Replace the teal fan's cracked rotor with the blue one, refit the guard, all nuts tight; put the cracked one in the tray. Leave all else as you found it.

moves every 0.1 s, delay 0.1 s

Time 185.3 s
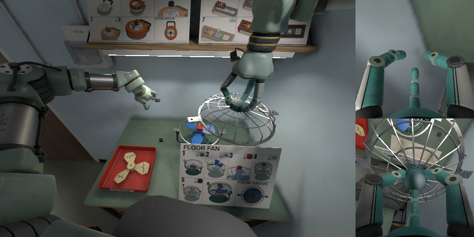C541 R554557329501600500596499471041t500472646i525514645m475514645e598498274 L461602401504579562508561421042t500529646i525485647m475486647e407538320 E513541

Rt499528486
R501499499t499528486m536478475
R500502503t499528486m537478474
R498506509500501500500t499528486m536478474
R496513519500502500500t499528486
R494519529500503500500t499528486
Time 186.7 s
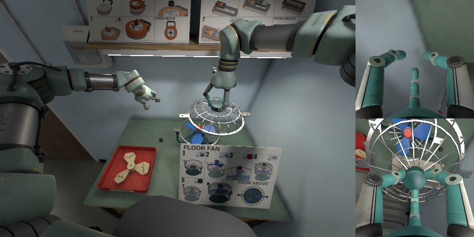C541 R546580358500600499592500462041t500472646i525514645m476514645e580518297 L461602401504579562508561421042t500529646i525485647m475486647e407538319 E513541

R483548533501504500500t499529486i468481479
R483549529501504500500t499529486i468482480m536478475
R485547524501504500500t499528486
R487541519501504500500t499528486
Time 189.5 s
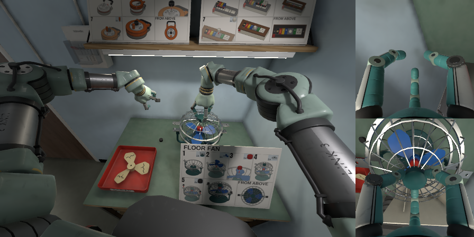C541 R538612373500600500589500455041t500472646i525514645m475514645e566543308 L461602401504579562508561421042t500529646i525485647m475486647e407538319 E513541

R501516496t499529486m536478474
R500512496t499528486m535478475
R501508496t499528486i468482480m536478475
R501505497t499528486m536478474
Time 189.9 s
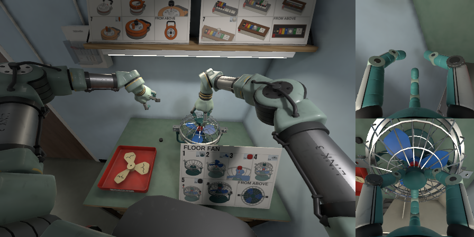C541 R538618373500600500589500455041t500472646i525514645m475514645e567545308 L461602401504579562508561421042t500529646i525485647m475486647e407538319 E513541

R501502497t499529486m537477473
Rt499529486
Rt499529486m536478474
Rt499528486m535478475
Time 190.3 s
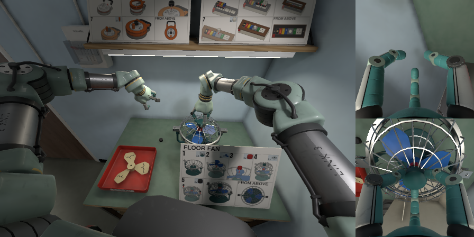C541 R538619373499600500589500455041t500472646i525514645m475514645e567546309 L461602401504579562508561421042t500529646i525485647m475486647e407538319 E513541

Rt499528486
R501499497t499528486m536478474
R501502497t499529486m537477473
R501505497t499529486i468481479
R501507497t499529486m536478474
R501507497t499528486m535478475
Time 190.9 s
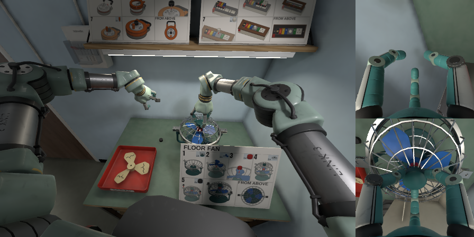C541 R538620373499600500589501455041t500472646i525514645m475514645e567547309 L461602401504579562508561421042t500529646i525485647m475486647e407538319 E513541

Rt499528486i468482480
Rt499528486m536478474
Rt499529486m537477473
Rt499529486
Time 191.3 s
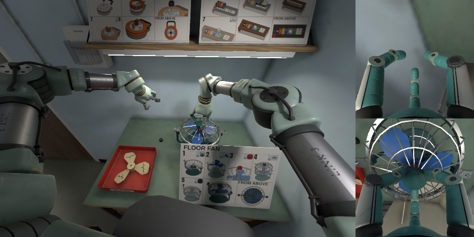C541 R538622373500600500589500455042t500472646i525514645m475515645e567548309 L461602401504579562508561421042t500529646i525485647m475486647e407538319 E513541

Rt499529486m536478475
Rt499529486m535479476
R501500497t499519492i478487489m525485487
R501499497t500505499i494497498m506496498
Rt500499500i501500500m499500500
Rt500498500i502501500m498501500
R501499497t500497500i502501500m498501500
Rt500496500i503502500m497502500
Rt500495500i504503501m495503501
Ri505503501m495503501
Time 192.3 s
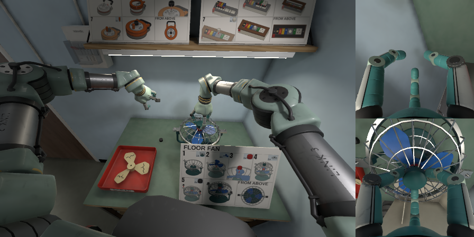C541 R538622373500600500589500455050t500467646i528516646m472516646e567548309 L461602401504579562508561421042t500529646i525485647m475486647e407538319 E513541

Ri505503501m495503501
R501497497m496502501 L501499497499498499500i498501499m502501499
R501491497i503502501 L503504495497492494500t500491497i487508495m513507495
R501481497i499500500m500499500 L507511492494484488500t500499500i498501499m502501499
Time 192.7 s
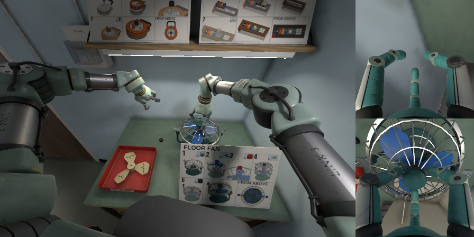C541 R538622373500600500589500455059t500464646i533519647m467519647e567548309 L461602401504579561510561421040t500529646i524486646m476486646e407538320 E513541

R502465497t500512497i484491495m516490495 L512521487490472481500t500488496i486508494m515508494
R502449494500501500500t500500501i499499500m501499500 L516528482487462476500t500502501i505497502m495497502
R502434489500503500500t500503501i497498501m503499501 L519535479485455473500
R503424482500505500500t500507498i491494497m510495497 L520538478484451473500t500506503
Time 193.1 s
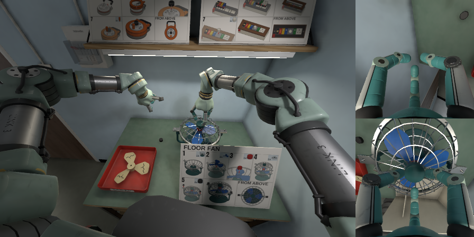C541 R539611373500600500589500455046t500468646i527516645m473515646e567539307 L465609397503585553545547424024t500522645i516490644m483490644e410543322 E513541

R505420473500507500500t500501500i500500501m500500501 L519540479484449474500
R507421464500508500500t500504501i497498501m503498501 L517542481484447476500i502499501
R511426454500508500500t500508498i490494497m510494497 L515544483484446478500
R516434446500508501500t500500501i500500501m500500501 L513545485484445481500
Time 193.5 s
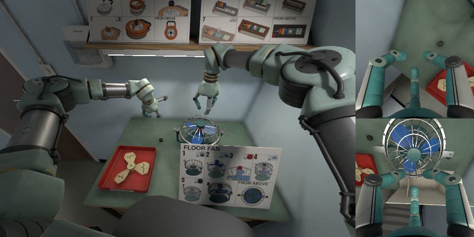C541 R540587365500600501586501448040t500472646i524514646m476514647e574521300 L470622390502592538589516457036t500527647i522487646m477487646e415552326 E513541

R525447438499508501500t500499501i501501501m499501501e545452460 L511546488485444483500
R536464437499509500500i505503502m495503502 L510547489485444485500
R550488445499509500500 L508548491485443488500
R559513459499509500500 L507549492485443490500
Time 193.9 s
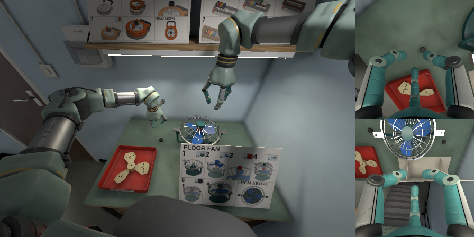C541 R547571347499600501581501441037t500473647i523513647m478513647e591507286 L474638387501597523599495515037t500527647i523487647m477487646e421564329 E513541

R563536480499508500500 L506548494485443493500
R561552497499508500500 L505546495486445495500
R555561511499508500500 L504537497488454497500
R549566518500508500500 L502527497491465498500
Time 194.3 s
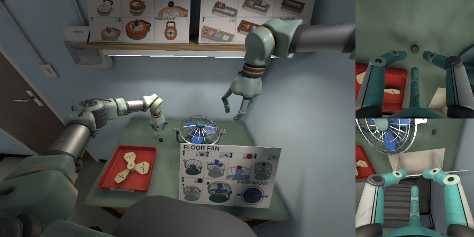C541 R566581342499600500575501434037t500473647i523513647m477513647e606514283 L475653385500600506571495570037t500527647i523487647m477487646e430575331 E513541

R543569521500508500500 L501515497495479499500
R539572522500508500500 L500506497
R535574521500509499500
R532576520500509499500
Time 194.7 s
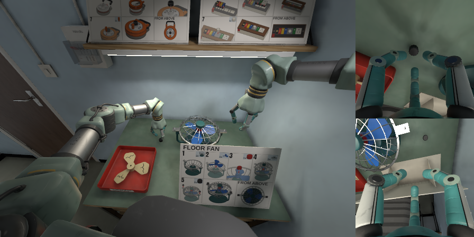C541 R580604348499600500569501427037t500473647i523513647m477513647e611529287 L475659384501600500552500585037t500527647i523487647m477487646e433578330 E513541

R528578519501508499500
R524580516501508500500
R521582513501508500500
R518580509501508500500
